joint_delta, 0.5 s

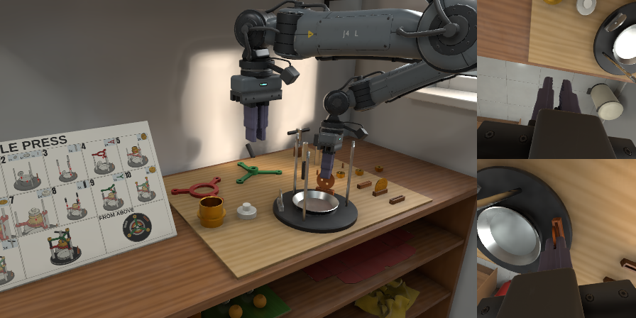R joints -1 -3 -25 68 -25 -68 18, 311 -6 81, -11 19 -98, 49 -84 -22, 2. L joints -37 -4 8 132 20 -95 -28, 210 310 281, 0 1 -100, 0 -100 -1, 13. Torso joints 757. Base. Camera -401 715 505, 80 -48 -36, -51 -86 -1

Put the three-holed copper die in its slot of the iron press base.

R525532364495612501530498 L500500500501500499500500 B500500500
